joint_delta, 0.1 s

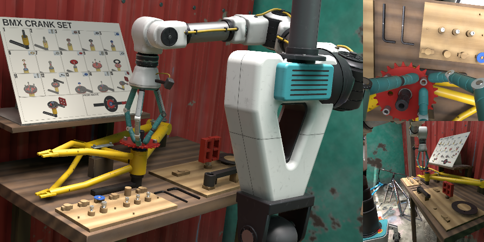R joints 108 28 -99 115 100 -83 10, 516 -14 145, 0 0 -100, 26 97 0, 17, tips 0 -15 199, 13 7 200, -13 7 200. Torso joints 307. Base. Camera -675 800 531, 76 -61 -22, -60 -79 11

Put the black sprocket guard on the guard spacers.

R514506514497520485493524t500486500i512507500m488507500
